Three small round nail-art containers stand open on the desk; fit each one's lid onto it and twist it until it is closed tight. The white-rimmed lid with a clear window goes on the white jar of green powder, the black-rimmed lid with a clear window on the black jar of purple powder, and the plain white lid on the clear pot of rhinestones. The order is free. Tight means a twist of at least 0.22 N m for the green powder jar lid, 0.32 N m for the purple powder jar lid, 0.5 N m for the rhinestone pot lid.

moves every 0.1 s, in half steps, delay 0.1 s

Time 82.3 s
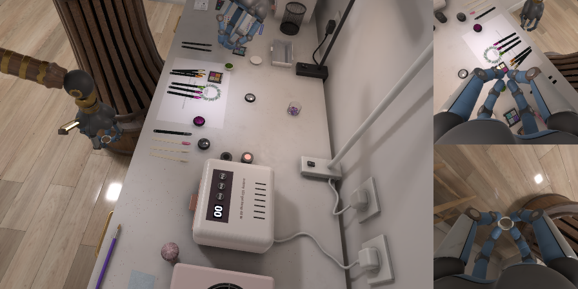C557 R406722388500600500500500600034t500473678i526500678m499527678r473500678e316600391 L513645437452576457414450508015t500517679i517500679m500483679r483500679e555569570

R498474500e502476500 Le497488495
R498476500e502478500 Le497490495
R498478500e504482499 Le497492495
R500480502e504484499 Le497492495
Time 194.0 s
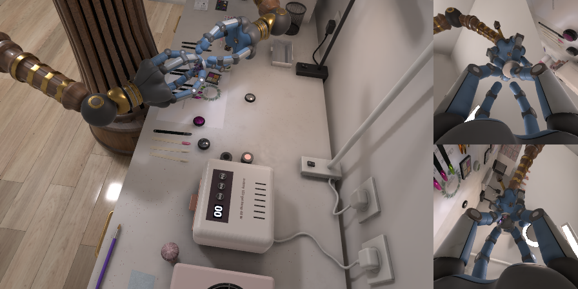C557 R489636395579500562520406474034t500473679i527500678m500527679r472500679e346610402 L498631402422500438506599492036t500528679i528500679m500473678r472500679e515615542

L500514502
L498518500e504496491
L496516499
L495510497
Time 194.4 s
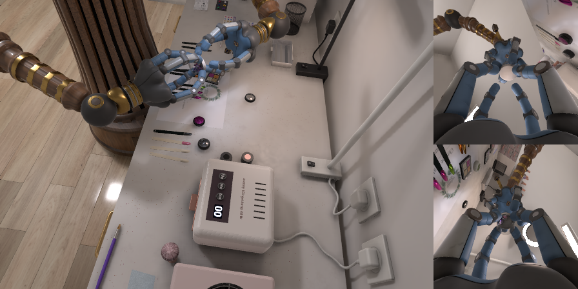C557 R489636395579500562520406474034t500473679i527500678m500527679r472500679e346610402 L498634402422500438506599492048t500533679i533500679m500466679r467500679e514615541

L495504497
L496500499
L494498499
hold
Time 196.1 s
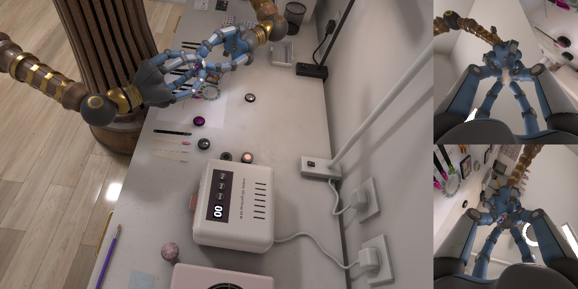C557 R489636395579500562520406474034t500474679i526500679m500528679r473501679e346610402 L497635401422500438506599492027t500523677i525501678m500476677r475501677e514615540

Lr507499497
hold
hold
hold
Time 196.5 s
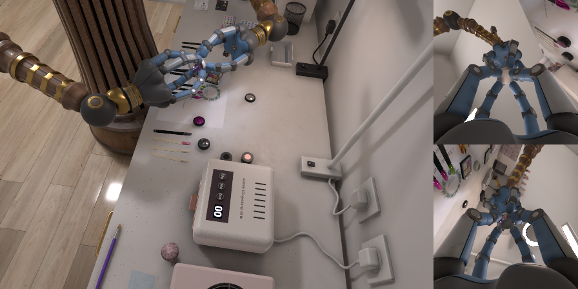C557 R489636395579500562520406474034t500474679i526500678m500528679r473501679e346610402 L497635401422500438506599492027t500523677i525501678m500477677r475501677e514615540

Lt500494497i486499493m500511494r513499493
Lt500493496i485499492m500513493r515499492
Lt500492495i484499491m500514492
Lt500491495i483499491m500515492r517499491
Li482499490m500516491r518499490
Lt500490495i481499490
hold
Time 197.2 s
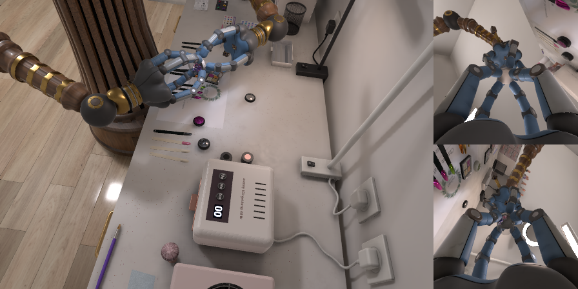C557 R489636395579500562520406474034t500474679i526500678m500528679r473501679e346610402 L497635401422500438506599492027t500523676i525501678m500477677r475501677e514615540

hold
Rt500504497i494500497m500492496r507499496
Rt500499499i500500499m500498498r501499498
Rt500495500i505500500m500504500r496499500
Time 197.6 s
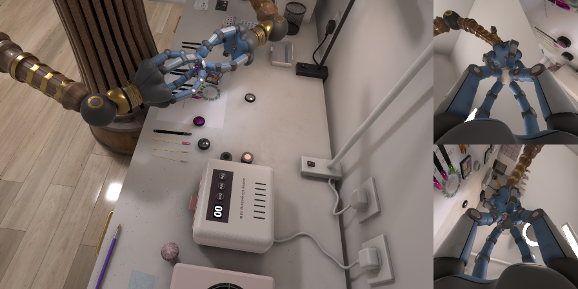C557 R489636395579500562520406474034t500474679i526500678m500528679r473501679e346610402 L497635401422500438506599492027t500523677i525501678m500477677r475501677e514615540

Rt500494500i506500500m500505500r495500500 Lt500492495i483499491m500514492r516499491
Ri506500501 Lt500495497i488499494m499510495r512499494
Rt500498500i503500501
hold
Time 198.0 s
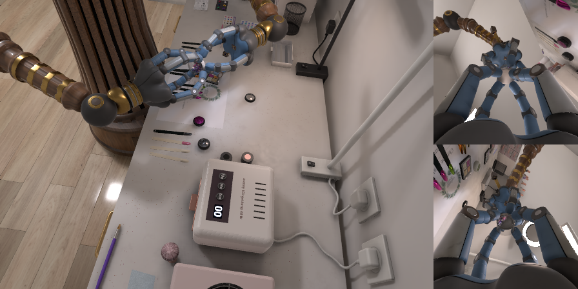C557 R489636395579500562520406474044t500468679i532500678m500532679r468500679e346610402 L497635401422500438506599492027t500523676i525501678m501476677r475500677e514615540

hold
Ri499500500
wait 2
R493498497
R489498494
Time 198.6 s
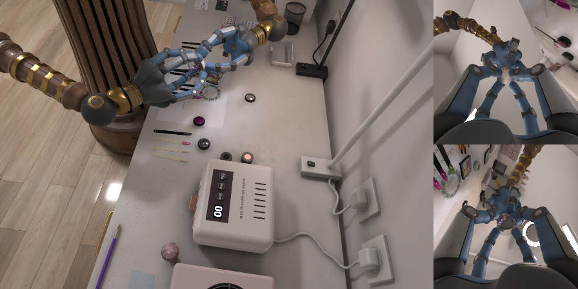C557 R489636395579500562520406474045t500468679i532500679m500533679r467500679e346610402 L497635401422500438506599492027t500523676i525501678m501476677r475500677e514615540

R486498491
R486498491
R486498491
R486498493
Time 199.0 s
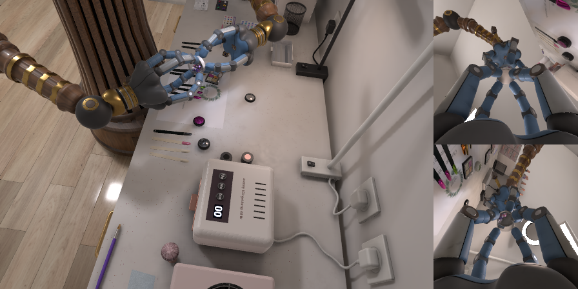C557 R487636393579500562520406474045t500468679i532500679m500533679r467500679e345610402 L497635401422500438506599492027t500523676i525501678m501476677r475500677e514615540

R489498494
R493500497
hold
R498498502
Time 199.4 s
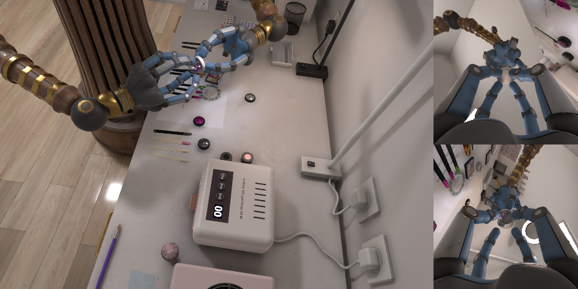C557 R485636392579500562520406474045t500468679i532500679m500533679r467500679e344610402 L497635401422500438506599492027t500523676i525501678m501476677r475500677e514615540

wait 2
Rt500502500i497500500m500497500r502500500
Rt500508500i491500500m500492500r508500500
Rt500510500i495500500m500490500r511500500
R500496502t500505500i494500500m500495500r505500500
Rt500504500i495500500r502500500
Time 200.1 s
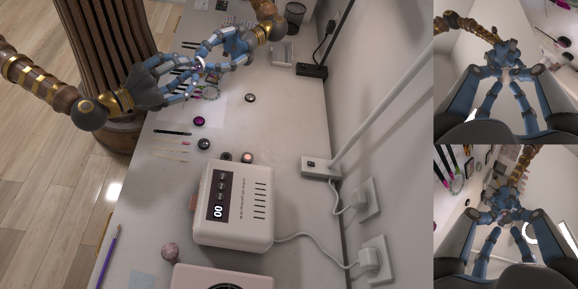C557 R485636392579500562520406474033t500474679i526500679m500527679r473500679e344610402 L497635401422500438506599492027t500523676i525501678m501476677r475500677e514615540

R498498502t500502498i495500497m499496497r504500497
Rt500505497i493500496m499492496r508500496
hold
Ri495500498r506500498
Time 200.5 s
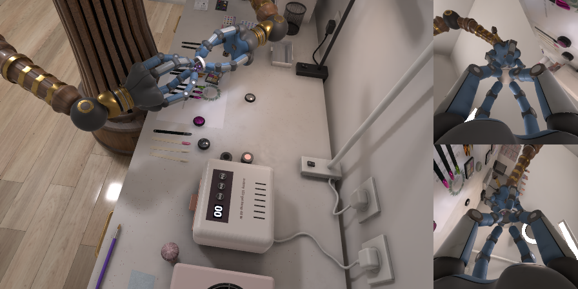C557 R485636391579500562520406474025t500478677i521500677m500523677r477500677e343610402 L497635401422500438506599492027t500523676i525501678m501476677r475500677e514615540

Rt500502500i494500498m500495498r507501498
Rt500502499i493500497m500494497r508501496
Rt500502499m500493497 Lt500493496i485499492m499513493r515500492
Rr508501496 Lt500491496i483499491m499515492r517500491
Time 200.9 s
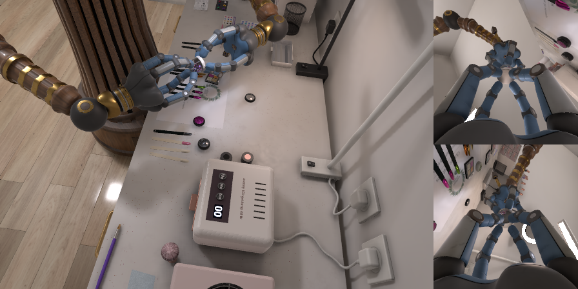C557 R485636391579500562520406474021t500480677i521500677m500521677r477499678e343610402 L497636401422500438506599492027t500523676i525501678m501476677r475500677e514615540

Lt500490495i481499490m499516491r518500490
R498498502i492500496 L498498502
hold
Rt500501500i495500498m500496498r506501497 Lt500493496i485499492m499512493r514499493
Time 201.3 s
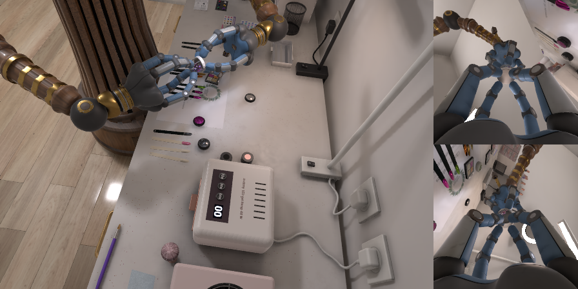C557 R485636391579500562520406474021t500480676i521500677m500521677r477499678e343610402 L497636401422500438507599492027t500523677i525501678m501477677r475501677e514615540

Ri496500498r505501498 Lt500495497i488499493m499510495r512499494
hold
hold
hold
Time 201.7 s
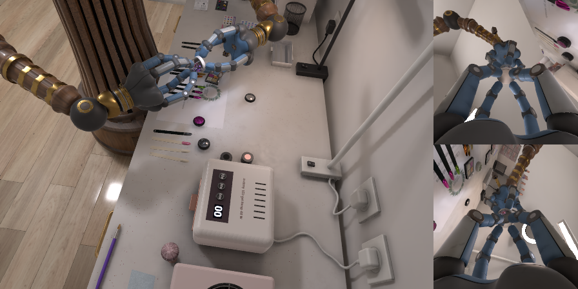C557 R484636391579500562520406474021t500480677i521499677m500521677r477499678e343610402 L497635401422500438507599492027t500523677i525501677m501477677r475501677e514615540

R503498503i494501497m500495498r507501497 L496498499
R505498505t500504498i490501495m500491496r511501495 L493498497
R506498509t500505497i489501494m500489495r512501494 L489498496
R509500512t500507496i487501493m500487493r514501492 L487498495t500493497i486499493m499511494r513499493
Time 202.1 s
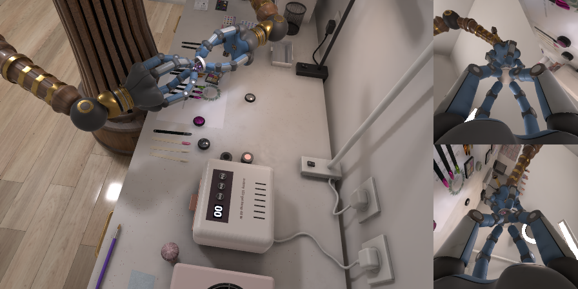C557 R485636391579500562520406474021t500480677i521499677m500521677r478499678e344609402 L497635401422500438507599492027t500523676i525501677m501477677r475501677e514615540

R511500514t500508496i485501492m500486492r516501491 L484498493t500492496i484499492m499513493r515499492
R512500516t500508495i484501491m500485491r517501491 L482500492i483499492m499514493r516499492
hold
R512498518 L480498494
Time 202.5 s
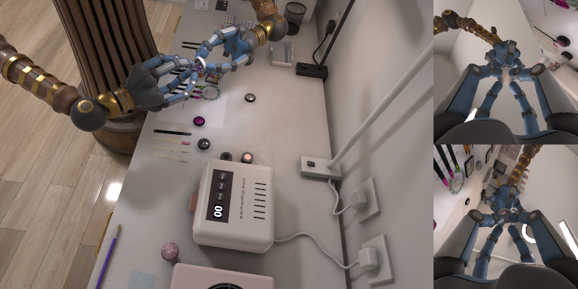C557 R485636391579500561520406474021t500480677i521499677m500521677r478499678e344610402 L497636400422500437507599492027t500523677i525501677m501477676r476501677e514615540

hold
hold
hold
hold
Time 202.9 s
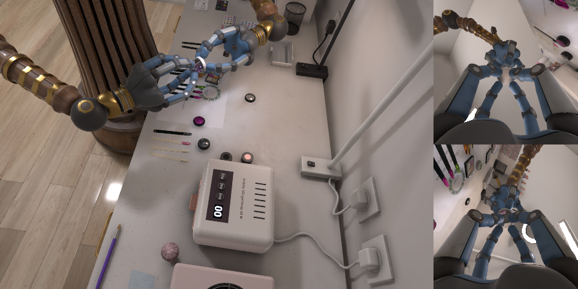C557 R485636391579500561520406474021t500480676i521499677m500521677r478499678e344610402 L497635400422500437507599492027t500523677i525501677m501477676r476501677e514615540

R514498519 L477498491
R517498523 L473498487
R520498526 L470498486
R523498530t500510495i482501490m500483490r519500489 L466498485t500491495i482498491m499515492r517500491
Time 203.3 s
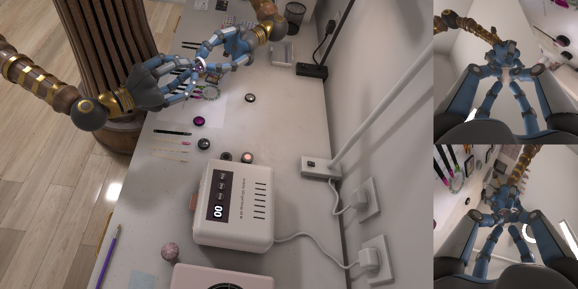C557 R485636391579500561520406474021t500480676i521499677m500521677r477500678e344610402 L497635400422500437507599492027t500523677i525502677m501477676r476500677e514615540

R526500533t500511494i480501489m499481489r520500488 L462500484
R526500535i479501489m499480489r522500488 L459500482t500490495i481498490m499516491
R528498537t500512493i478501488m499479488r523500487 L457498483t500488494i478498489m499518490r520500490
Rt500513493i477501487m499478487r524500486 L457498481t500486493i475498487m499521488r523500488
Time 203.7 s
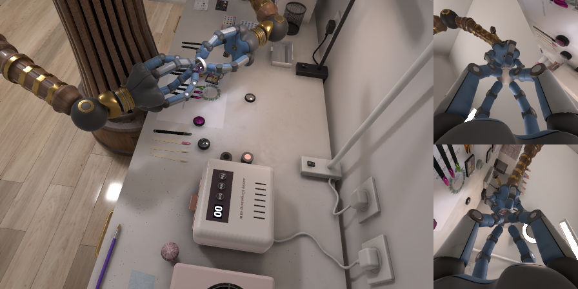C557 R486636391579500561520406474021t500480676i521499677m501521677r477500678e344610402 L497636400422501437507599492027t500523676i525502677m501477676r476500676e514615540

Rm499477487 Lt500485492i474498486m499522487r524500487
Rt500514492i476501486m499477486r525500485
hold
hold
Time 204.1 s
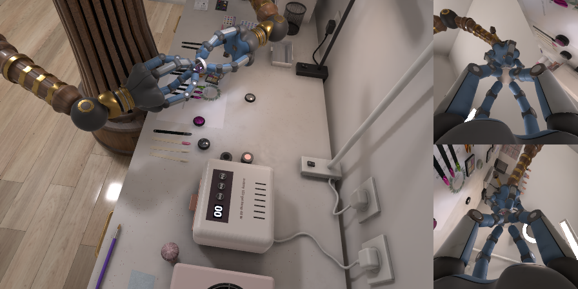C557 R486636390579500561520406474021t500480676i521499677m501521677r477500678e344610402 L497636400422501437507599493027t500523676i525502677m502477676r476500676e514615539

hold
hold
R531498540504498501500 L453498481496502499500
R532498542507498503500 L453498480493502497500
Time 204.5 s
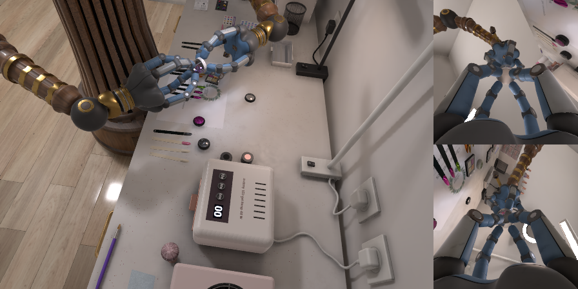C557 R486636390580500561520406474021t500480676i521499676m501521677r477500678e344610402 L497636400422501437507599493027t500523676i525502677m502477676r476500676e514615539

R532498542511496506500e523500495 L451498480490504494500
R532498542514496509500t500515492i475501485m498475485r526499484e523496491 L451498480486504491500
R532498542517496513500i474502485m498475485e521498493 L450500478481502488500
R530498543521496514500i473502484m497474484r527498484e522500495 L451500480481502486500
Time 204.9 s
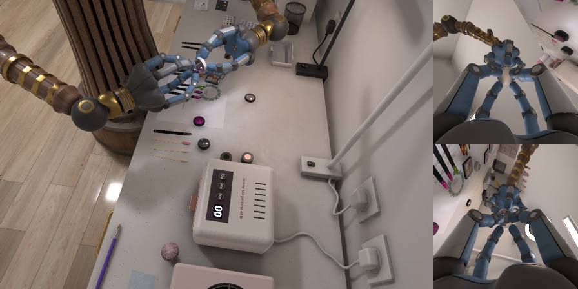C557 R486636390580500561525409468021t500481676i522498677m503521677r478502677e344609401 L497635400422501437513598486027t500524677i525502677m500477676r475501677e513615539

R530498545519496512500e522502497 L451498480481504488500m500523487r526499486
R532498544516498509500e522502499 L453498480484504491500
R530500545511496506500e524504499
Ri474502485m498476485r526499485 L453498480495504497500
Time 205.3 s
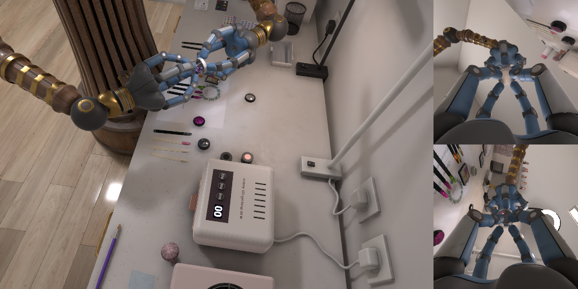C557 R486636390580500560532416457021t500480676i522498677m502520676r478501677e343608400 L497636399423501437522594475027t500523676i521497675m495477676r474503678e512616539

L451498480496504499500i492501495m504522487
Rt500515491i474503485m498477486r525499486 Lt500486493i501500502m504521489r525497486
Li504500504m503520490r522497487
hold
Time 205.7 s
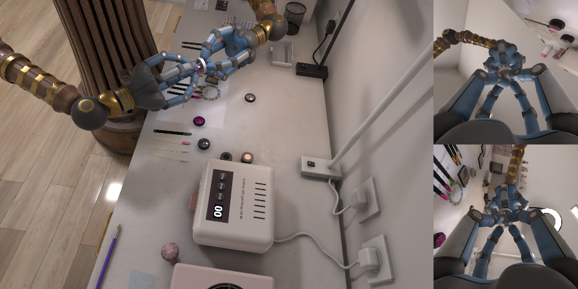C557 R486636391580500560534417456021t500480677i522497677m503520676r478501676e343608400 L497636399423501436523594474026t500523676i502500665m497477675r476503677e511617539

hold
Lt500487494i500500499m503520490
hold
R529498541500496498500t500513493i477503488m497480489r521499489 L453498481498506502500t500489495i502500501m503517492r519497489
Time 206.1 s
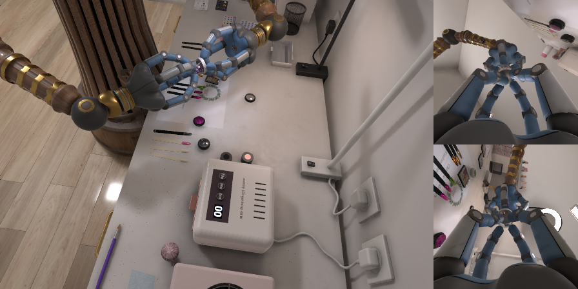C557 R486636391580500560534417456021t500480677i522497677m503520676r478501676e343608400 L497636399423501436523594474026t500523676i505500667m497477675r476503677e511617539

R526498537497496497500t500511494i480503489m497482491r519499491 L456498485503506505500t500491496i505500503m503515494r517497491
R522498534497496495500t500510495i481503491m497484492r517499492 L461498488506504509500t500492497i506500504m502514495r515497492e502496483
R517498529494496493500i483503491m498485492r516499492 L465498491506504509500m502513495r514498493
R513498522t500509496i484502492m498486493r516499493 L472498496505504505500t500493497i503500502m501512495r513498493
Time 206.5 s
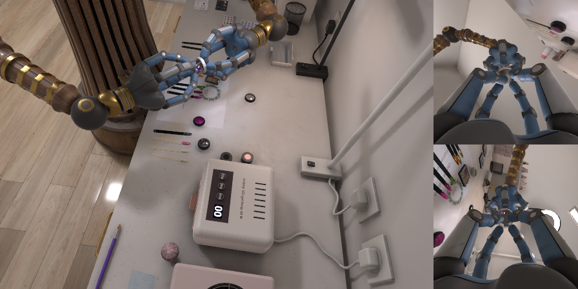C557 R486636391580500560532415458021t500480677i522498677m502520676r478501677e343608400 L497635399423501436520595477027t500523676i508500669m499477675r477502677e512616539

R508500517t500508496r515499493 L479500498i502500501r512499493
R504498511i485502492m499487493 L484500501t500493497i502500501m499511495r511499494
R502498508r514499493 L488498503
R501498504i485502493m499488494 L492498502498502502500t500494497
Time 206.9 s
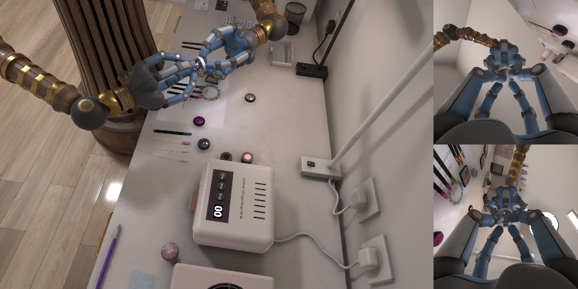C557 R485636392579500561531414460020t500480677i522498677m501520676r478500677e343608401 L497636400422501437518596479027t500523676i511500671m501477675r478501676e512616540

R500498502t500507496 L494498501r510500494
R500498502i486500493 Lm499510496
Rm499489494r512500494 L495498503
Rt500506497i487500494m499490495
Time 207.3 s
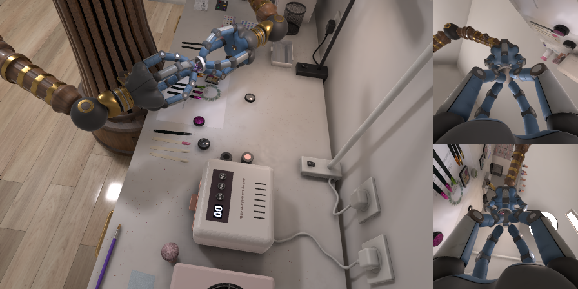C557 R485636392579500562531414460020t500480677i521500678m501519677r479500677e343608401 L497635400422500437517596479027t500524677i512500671m501478675r478501676e512616540

Ri488500494m499491495r511500495
Rt500504498m500499499r510499495
Rt500503498i490499495m500502501r509499496
Rt500503499i491499495m500503502r508499496
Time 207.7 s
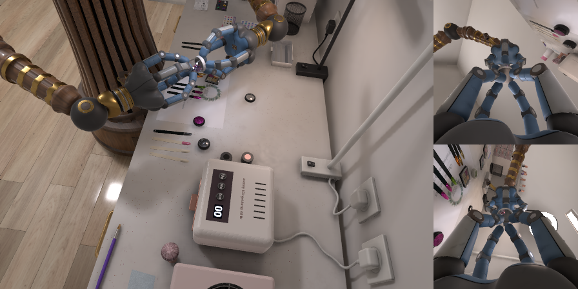C557 R485636392579500562531414460010t500481676i521501678m500510672r479501677e343608401 L497635401422500437517596479027t500524677i512500671m502478676r478501676e512616540

Rt500502499i492499496m500504502r507499497 Lt500494497i502500501m498508496r509499496
Rr506499497 L492500500t500495498i503500502m498507497r507500497
R503498505t500501500i494499497m500503502r505499498 L489500498i504500502m498506497r506500497
Rm500503502r504499498 Lt500496498
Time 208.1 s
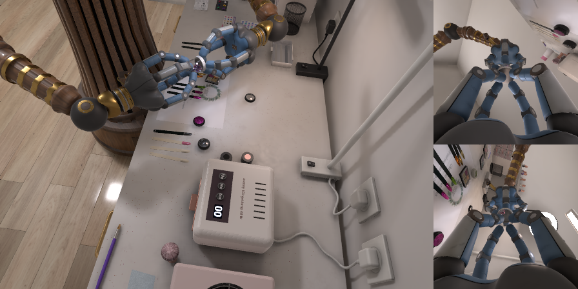C557 R485636391579500562531414460014t500481677i521501678m500514674r479501677e343608401 L497635401422500437517596479027t500524677i513500672m501478676r478500676e512616540

Rt500500499 Lm499505497r505499497
Rt500499500i495500498m500502501r503500499 Lt500496499i502500501m499504498
Ri497500498m500503501r502500499 Lr504499498
Rt500501500i494500497m500500499r505500498 Lt500497499
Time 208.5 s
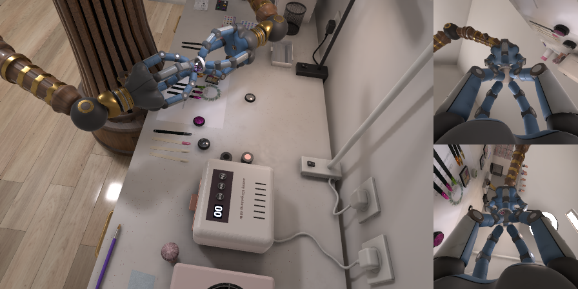C557 R485636391579500562531414460017t500480677i522500678m500517676r479500677e343608401 L497635400422500437517596479027t500524677i516500673m501478676r478501676e512616539

Rt500502499i495500497m500502500
Rm500502500
Rm500502500r505500497
Rt500501500m500502500r504499498
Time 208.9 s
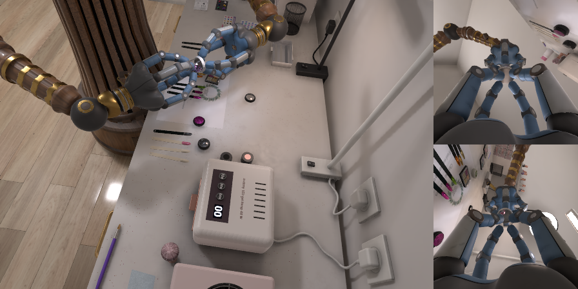C557 R485636391579500561531414460018t500481676i522501678m500519676r479500677e343608401 L497635400422500437517596479027t500524677i517500674m501478676r478500676e512616539

Rm500502500
Ri496499499m500502500
Rm500502500
hold
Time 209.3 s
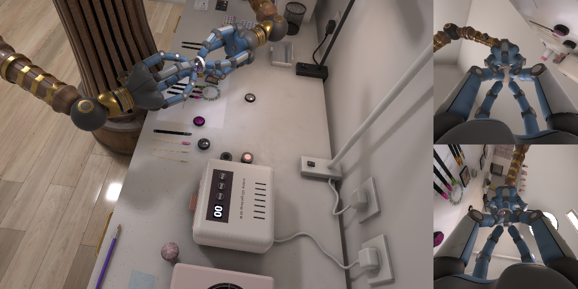C557 R485636391579500562531414460020t500481677i522501678m500521675r479500677e343608401 L497635400422500437517596479027t500524677i517500674m501478676r478500676e512616539

hold
hold
hold
hold
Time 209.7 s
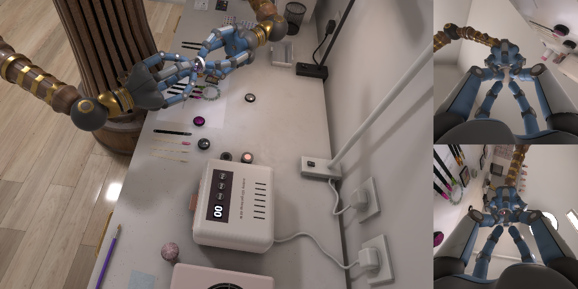C557 R485636391579500562531414460022t500480677i522500678m500522675r479500677e343608401 L497635400422500437517596479027t500524677i517500674m501478676r478500676e512616539

Rm500502500
hold
Rm500502500
Rm500502500
Ri497499499m500502500
Rm500502500
Rm500502500
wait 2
Rt500496502i502500501m500502504r496500502
hold
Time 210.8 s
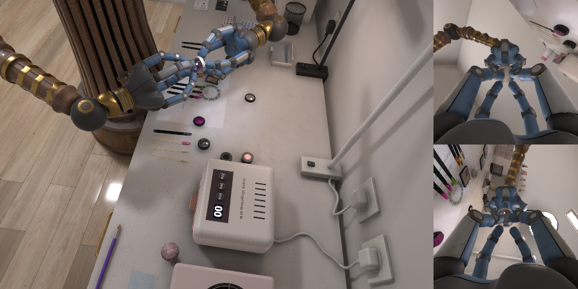C557 R485636391579500562531414460026t500480677i522500678m500526675r479500677e343608401 L497635400422500437517596479027t500524677i517500674m501478676r478500676e512616539

Rm500500503
Rm499500500r499500500
Rt500496502i502500501m500496500r499500501
Rt500495502i502500501r500500501
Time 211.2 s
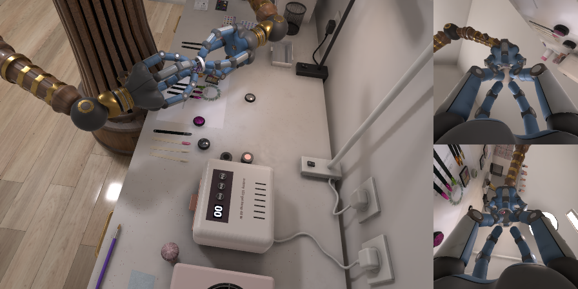C557 R485636392579500562531414460030t500479678i523500679m500528679r476500679e343608401 L497636400422500437517596479027t500524677i516500673m500478676r480500675e512616539

Rt500495502i503501500r499500500
Rr500500499
Rt500496501i502501500
Rt500497501 Li502500501m500504498
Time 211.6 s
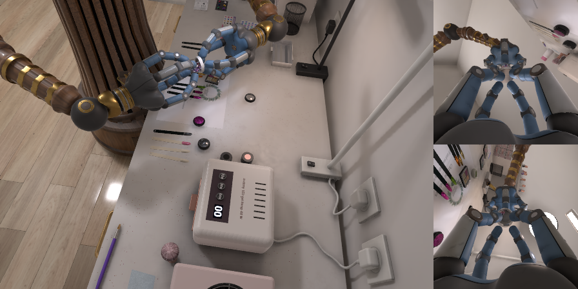C557 R485636392579500562531414460030t500475679i525500679m500525679r475500679e343608401 L497636400422500437517596479027t500524677i515500673m500477676r482500674e512616539

hold
hold
Ri499500501
hold
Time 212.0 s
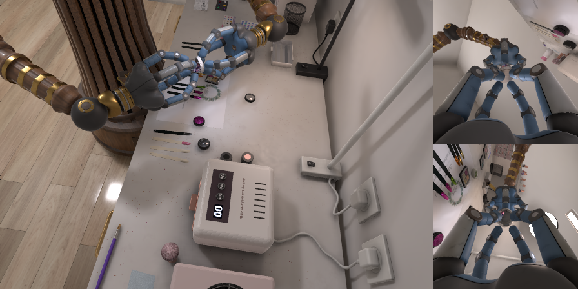C557 R485636392579500562531414460030t500474679i526500679m500524679r475500678e343608401 L497636400422500437518596479027t500524677i516500673m500477676r482500674e512616539

hold
Ri500501500m500501500r499500501
R506498507t500492501i506500499m500507499r494500500
R508498509t500491501i508500499r494500500
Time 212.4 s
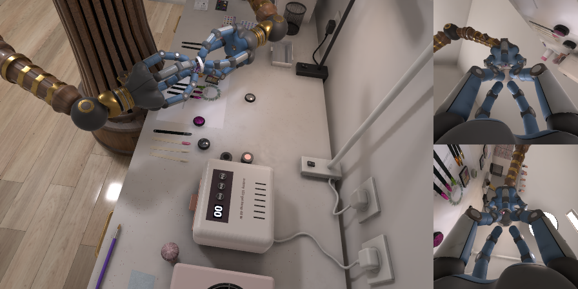C557 R485636392579500562531414460031t500474679i525500680m500525679r475500679e343608401 L497636400422500437518596479027t500524677i516500673m500477676r482500674e512616539

R508498510t500490502i508500500m500505500
R508498510
R510496510t500498500i500500501e509498494
R510496510t500501499i498500500
